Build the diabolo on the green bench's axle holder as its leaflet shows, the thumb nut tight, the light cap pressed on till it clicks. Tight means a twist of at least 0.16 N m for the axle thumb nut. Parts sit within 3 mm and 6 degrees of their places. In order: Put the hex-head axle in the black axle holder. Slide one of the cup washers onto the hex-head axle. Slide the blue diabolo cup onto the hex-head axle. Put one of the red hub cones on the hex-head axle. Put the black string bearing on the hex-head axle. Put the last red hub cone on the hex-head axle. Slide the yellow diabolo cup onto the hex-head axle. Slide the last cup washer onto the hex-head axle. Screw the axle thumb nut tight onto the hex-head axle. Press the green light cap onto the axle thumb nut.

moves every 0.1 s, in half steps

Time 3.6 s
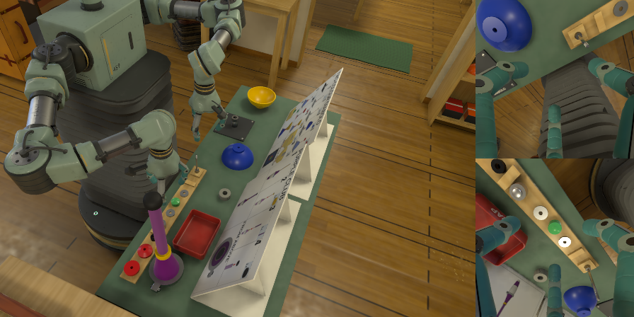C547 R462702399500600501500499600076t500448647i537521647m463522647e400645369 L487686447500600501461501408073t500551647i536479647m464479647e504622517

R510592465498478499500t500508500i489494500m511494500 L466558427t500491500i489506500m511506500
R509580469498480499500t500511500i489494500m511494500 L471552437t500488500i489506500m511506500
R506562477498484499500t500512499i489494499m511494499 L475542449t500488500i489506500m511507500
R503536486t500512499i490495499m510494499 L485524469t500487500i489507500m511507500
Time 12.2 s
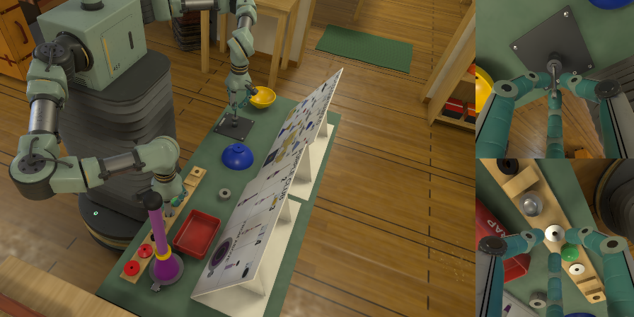C547 R464717393500600499488501599029t500477646i520511646m480511646e398652369 L514700498500600500461500408015t500516646i514493647m486492646e514631568

Lt500503500m497498500
hold
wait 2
R499510504t500499500 L499476504
R499522504 L499458504t500501500i501499500m499499500
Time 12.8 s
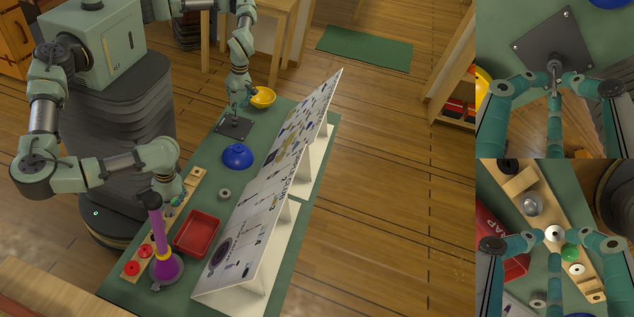C547 R464717393500600499488501599029t500477646i520511646m480511646e398652369 L514699498500600500461500408019t500518646i515491646m485491646e514630568

R499528504 L502450505
R499522502 L510458508t500503500i503498500m497498500
R499514502 L528472518
R499506502t500504500i497499500m503498500 L546484531t500504500i504498500m496498500
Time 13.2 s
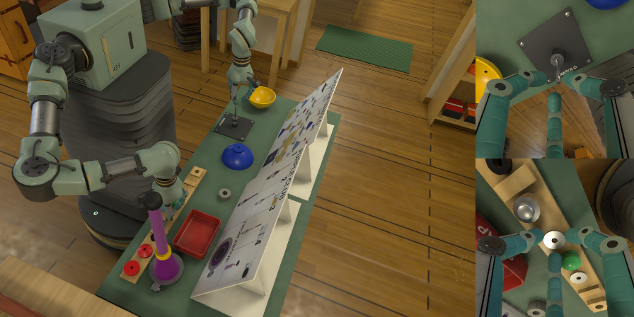C547 R464722394500600500488500599030t500476646i520511646m480511646e399654370 L516692499500600500461500408025t500521646i518490646m482490646e513626570

Rt500505500i496498500 L565500550t500505500i504498500m496498500
Rm504498500 L576514567i504498500m496498500
Rt500505500i496498500m504498500 L585526580t500507500i506497500m494497500
Rt500505500i496498500 L586532587t500504500i504498500m496498500
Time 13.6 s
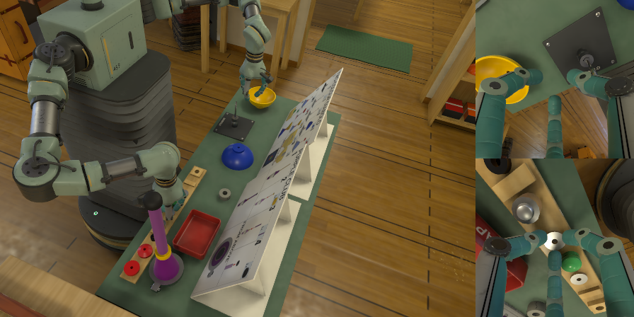C547 R464722394500600499488501599021t500481646i516509646m484509646e399654370 L529693509500600500461500408035t500526646i522487646m478487646e512626577

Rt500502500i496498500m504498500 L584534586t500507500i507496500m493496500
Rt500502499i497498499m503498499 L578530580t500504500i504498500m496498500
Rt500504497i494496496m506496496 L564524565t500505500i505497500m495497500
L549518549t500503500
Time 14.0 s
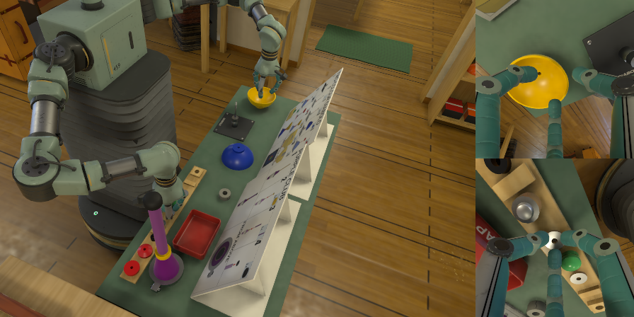C547 R464722394500600499488501599015t500484646i513508646m486508646e399654370 L543699523500600500461499408048t500533646i528484646m472484646e510630585

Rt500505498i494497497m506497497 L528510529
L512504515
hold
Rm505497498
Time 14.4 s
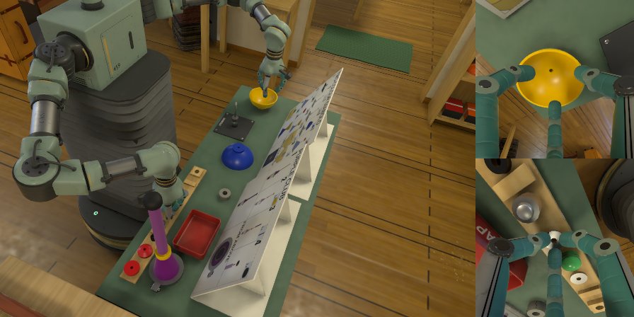C547 R464722394500600499488501599013t500486645i513508645m487507645e399654370 L547701527500600500461500408053t500535646i530483647m470483646e510630586

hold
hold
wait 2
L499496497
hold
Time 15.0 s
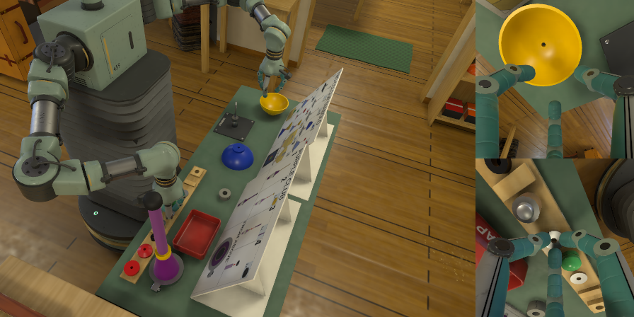C547 R464722394500600499488501599013t500486645i513508645m487507645e399654370 L547701527500600500461500408053t500535646i530483647m470483646e510630586

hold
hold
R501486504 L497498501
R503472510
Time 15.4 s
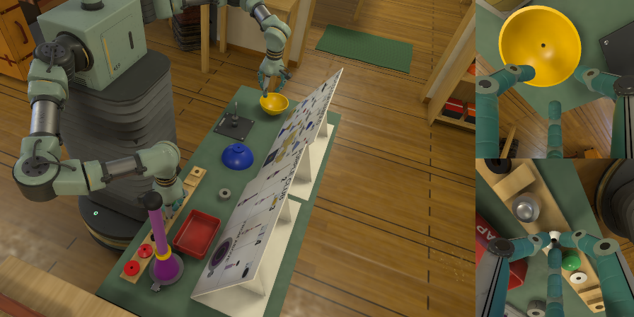C547 R464721394500600499488501599013t500486645i513508645m487507645e399654370 L547701526500600500461500408053t500535646i530483647m470483646e510630586

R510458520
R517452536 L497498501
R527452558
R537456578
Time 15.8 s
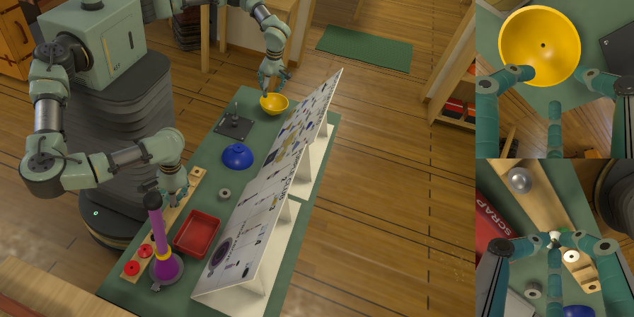C547 R468714401500600499488501599013t500486645i513508645m487507645e403652370 L547701526500600500461500408053t500535646i530483647m470483646e510630586

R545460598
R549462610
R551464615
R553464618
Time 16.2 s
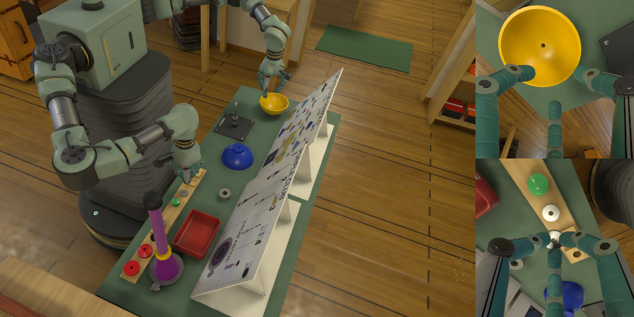C547 R477708419500600499488501599013t500486645i513508645m487507645e419651376 L547701526500600500461500408053t500535646i530483647m470483646e510630586

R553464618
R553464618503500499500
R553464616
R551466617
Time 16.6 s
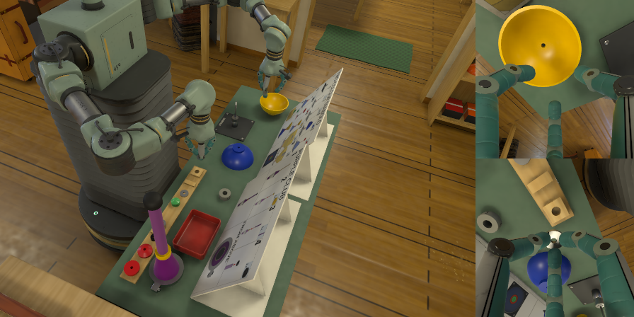C547 R486702440500600500488500599013t500486645i513508645m487507645e437649386 L547701526500600500461500408053t500535646i530483647m470483646e510630586

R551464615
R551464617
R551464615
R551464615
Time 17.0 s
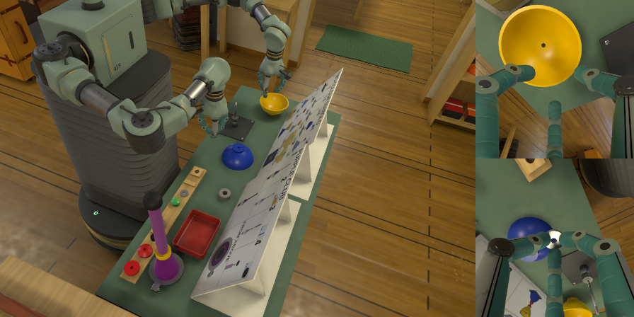C547 R496696460500600500488500599013t500486645i513508645m487507645e453646402 L547701526500600500461500408053t500535646i530483647m470483646e510630586

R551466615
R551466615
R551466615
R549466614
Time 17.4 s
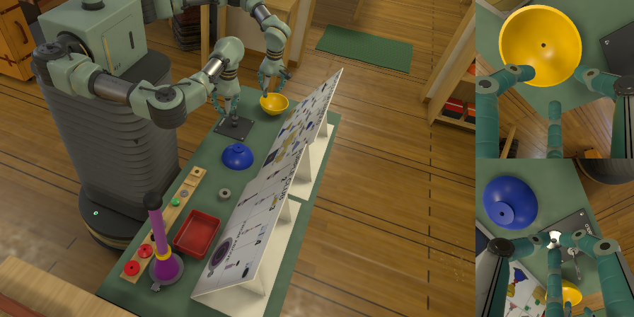C547 R505690480499600500488500599013t500486645i513508645m487507645e464641420 L547701527500600500461500408053t500535646i530483647m470483646e510630586

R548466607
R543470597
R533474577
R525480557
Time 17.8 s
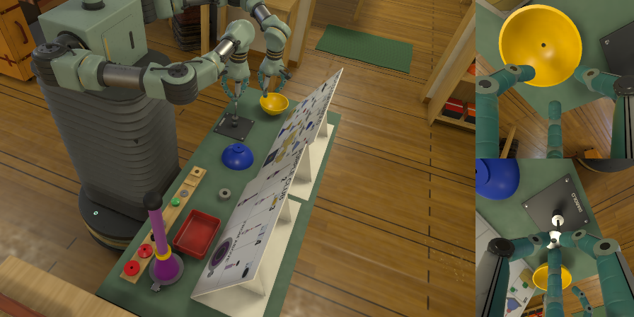C547 R513686496499600500488500599013t500486645i513508645m487507645e470636439 L547701527500600500461500408053t500535646i530483647m470483646e510630586

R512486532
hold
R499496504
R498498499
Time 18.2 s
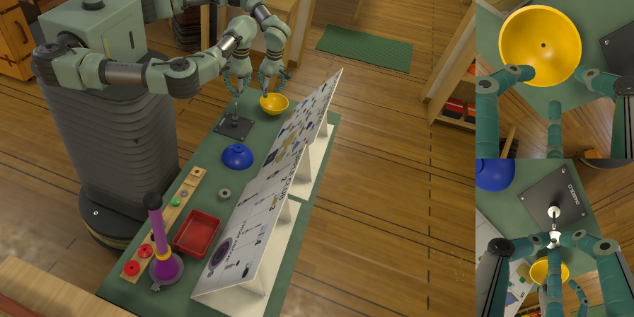C547 R514685499500600500488500599013t500486645i513508645m487507645e471635444 L547701526500600500461500408053t500535646i530483647m470483646e510630586

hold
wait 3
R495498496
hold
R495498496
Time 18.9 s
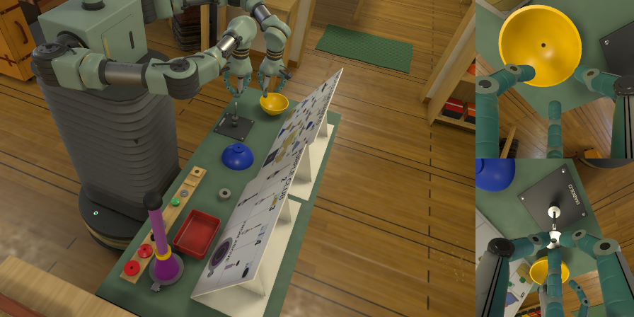C547 R514685499500600500488500599013t500486645i513508645m487507645e471635443 L547701527500600500461500408053t500535646i530483647m470483646e510630586

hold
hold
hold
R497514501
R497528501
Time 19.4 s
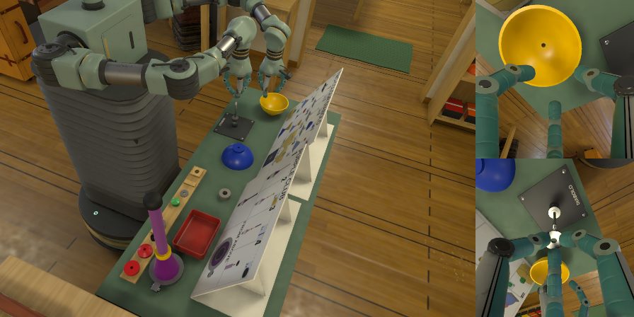C547 R514686499500600500488500599013t500486645i513508645m487507645e471635443 L547701527500600500461500408053t500535646i530483647m470483646e510630586

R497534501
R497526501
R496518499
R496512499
